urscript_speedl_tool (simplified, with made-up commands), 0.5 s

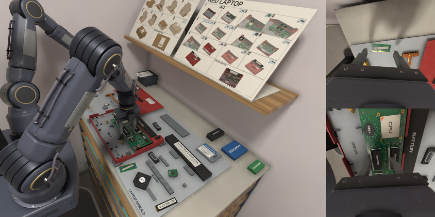R -115 566 652, 0 100 1, 81 0 59, 55. L -398 569 995, 0 100 0, 92 0 40, 77. Base. Camera 620, 5 55 83, 100 -10 0

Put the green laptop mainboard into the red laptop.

right: speedl(in_tool([-0.001, 0.000, 0.029, 0.00, 0.00, 0.00]), a=5)
right: rq_move(140)
left: speedl(in_tool([0.000, 0.000, 0.000, 0.00, 0.00, 0.00]), a=5)
left: rq_move(77)
set_base([0.000, 0.000, 0.000])
